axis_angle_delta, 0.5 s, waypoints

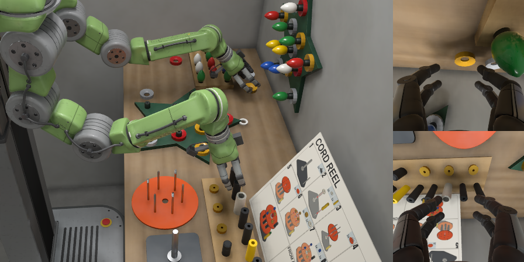R 540 -270 972, 34 0 -94, 0 100 0, 61, tips 18 -38 147, 18 38 147, -18 38 147, -18 -37 146. L 706 247 896, 67 5 -74, -8 100 0, 70, tips 18 43 146, 18 -43 147, -18 -43 147, -18 43 147. Base. Camera 292 -1079 1879, 13 73 -67, 99 -12 6

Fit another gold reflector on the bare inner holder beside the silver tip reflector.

right position: 0.0 0.0 0.0; rotation: -0.08 0.17 -0.98 0.7; gripper: 6.1; thumb: 0.0 0.0 0.0; index: 0.0 0.0 0.0; middle: 0.0 0.0 0.0; ring: 0.0 0.0 0.0
left position: 2.2 1.7 -0.2; rotation: -0.10 0.95 0.31 14.5; gripper: 7.1; index: 0.0 0.0 0.0; middle: 0.0 0.0 0.0; ring: 0.0 0.0 0.0
base: 0.0 0.0 0.0
